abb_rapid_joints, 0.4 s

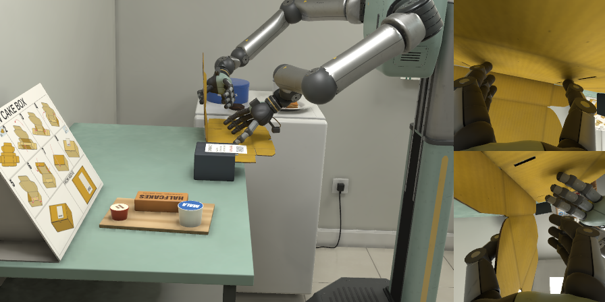R joints 87 42 -128 78 17 42 -4, 635 -104 108, 15 92 -36, -97 20 12, 65, tips 0 -42 145, 23 41 147, 0 41 147, -23 41 147. L joints 57 23 -87 106 -58 -80 64, 564 27 26, 77 2 -64, -12 99 -11, 119, tips 0 69 145, 23 -69 147, 0 -67 146, -23 -67 146. Torso joints 803. Base. Camera 637 1938 559, -2 -95 -30, -100 1 4
T_ROB_R: MoveAbsJ [87.1,42.3,-128.5,77.5,16.7,41.7,-4.3], vmax, fine, tool0;
T_ROB_R: g_MoveTo 65.3;
T_ROB_R: Set_thumb [0.0,-42.2,145.0];
T_ROB_R: Set_index [23.0,40.9,146.7];
T_ROB_R: Set_middle [0.0,40.8,146.6];
T_ROB_R: Set_ring [-23.0,40.9,146.7];
T_ROB_L: MoveAbsJ [57.3,22.8,-86.9,105.7,-57.5,-80.1,63.6], vmax, fine, tool0;
T_ROB_L: g_MoveTo 119.0;
T_ROB_L: Set_thumb [0.0,69.4,145.2];
T_ROB_L: Set_index [23.0,-68.6,146.5];
T_ROB_L: Set_middle [0.0,-67.3,146.5];
T_ROB_L: Set_ring [-23.0,-67.3,146.5];
Set_torso [802.7];
Set_base [0.0,0.0,0.0];

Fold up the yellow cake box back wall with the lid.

T_ROB_R: MoveAbsJ [90.5,44.7,-130.5,83.6,8.9,40.7,-25.3], vmax, fine, tool0;
T_ROB_R: g_MoveTo 63.6;
T_ROB_R: Set_thumb [0.0,-39.7,145.0];
T_ROB_R: Set_index [23.0,41.3,146.7];
T_ROB_R: Set_middle [0.0,40.7,146.7];
T_ROB_R: Set_ring [-23.0,41.3,146.7];
T_ROB_L: MoveAbsJ [60.6,23.2,-92.3,105.4,-53.6,-77.2,64.5], vmax, fine, tool0;
T_ROB_L: g_MoveTo 116.7;
T_ROB_L: Set_thumb [0.0,66.7,146.6];
T_ROB_L: Set_index [23.0,-60.2,148.6];
T_ROB_L: Set_middle [0.0,-67.6,146.4];
T_ROB_L: Set_ring [-23.0,-67.6,146.4];
Set_torso [801.0];
Set_base [0.0,-0.1,0.0];
